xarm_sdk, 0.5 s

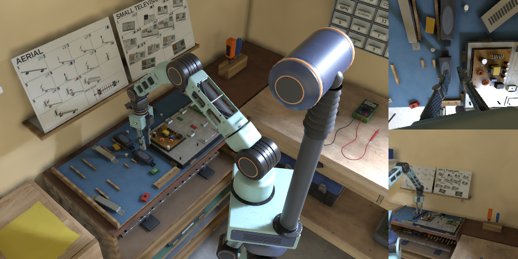R 491 -338 85, -3 0 -100, -33 -95 1, 25. Base. Camera 126 856 1299, 9 -73 -68, -99 -14 1
arm.set_servo_cartesian([490.8, -337.5, 85.2, 179.7, 1.8, -19.1])
arm.set_gripper_position(157)
base.move(0.0, 0.0, 0.0)

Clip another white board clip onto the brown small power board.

arm.set_servo_cartesian([575.4, -317.1, 80.7, 180.1, -0.2, -33.0])
base.move(-0.1, 0.0, 0.0)
